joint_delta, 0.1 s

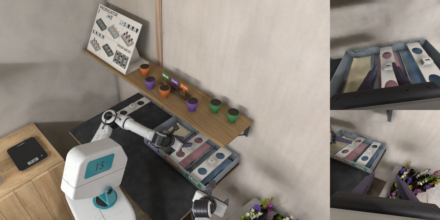R joints 140 70 -102 116 -78 73 28, 483 -251 1058, 65 28 -71, 38 -92 -1, 77. L joints 118 30 -98 102 -114 82 82, 612 131 990, 75 11 -65, 14 -99 0, 54. Torso joints 194. Base. Camera -77 -660 2153, 43 61 -66, 82 -57 -1

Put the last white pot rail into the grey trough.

R500499500499500501500500 L516549499538511501486500
